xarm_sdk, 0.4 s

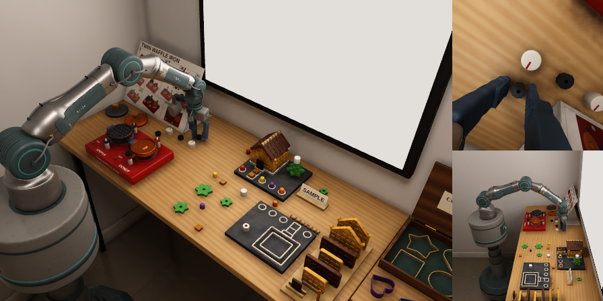R 730 61 16, -1 0 -100, -35 94 0, 33. Base. Camera -185 -1105 1139, 53 56 -63, 73 -68 0
arm.set_servo_cartesian([730.2, 60.7, 16.2, 179.9, -0.5, -159.4])
arm.set_gripper_position(310)
base.move(0.0, 0.0, 0.0)

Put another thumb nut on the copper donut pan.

arm.set_servo_cartesian([730.5, 60.6, 16.3, 179.8, -0.4, -159.2])
arm.set_gripper_position(85)
base.move(0.0, 0.2, 0.0)
